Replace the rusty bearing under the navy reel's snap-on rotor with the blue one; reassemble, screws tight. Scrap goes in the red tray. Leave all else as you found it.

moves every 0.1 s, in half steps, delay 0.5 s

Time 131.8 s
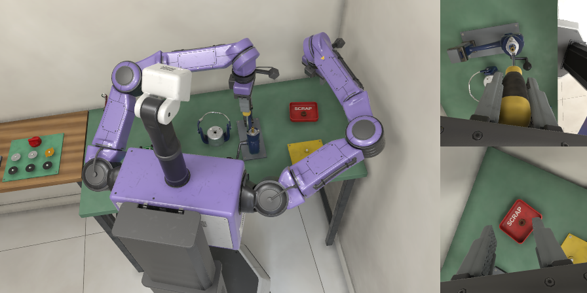C555 R557765511513593534568516429048e571719412 L494748468500600499459500409030e411707465

L498506500500634500500
L500506500500596500500
L500506500500554500500
hold
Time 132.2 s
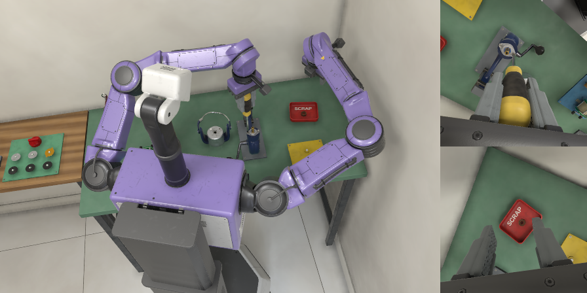C555 R557765511513593534568516429048e571719412 L493748467500600500406500465030e410706464

hold
hold
L500498500500486500500
L500490500500466500500
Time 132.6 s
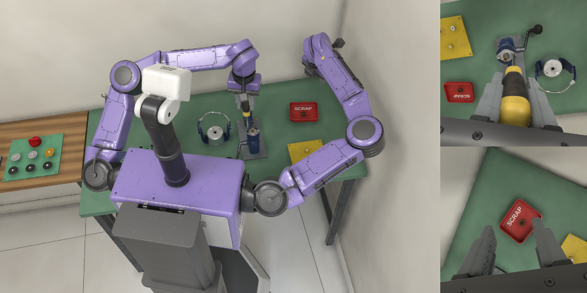C555 R557765511513593534568516429048e571719412 L493748467500600500405500531030e410705464

L502490500500428500500
L502490500500396500500
L500496500500370500500
L500498502500362500500
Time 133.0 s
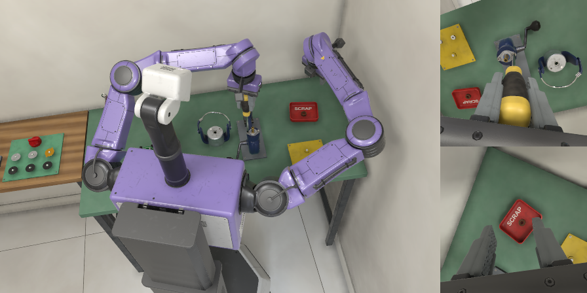C555 R557765511513593534568516429048e571719412 L493748467500600500406500535030e410705464

L500500502500358500500
L500500502500360500500
L500500502500358500500
L498498502500360500500
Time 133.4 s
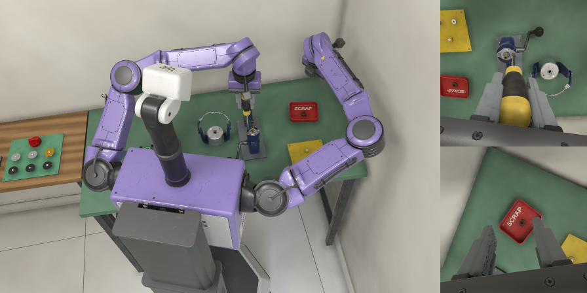C555 R557765511513593534568516428048e571719412 L494747467500600500400500494030e411705463

L498498502500358500500
L498498502500360500500
L498500500500358500500e501514510
L498500500500360500500
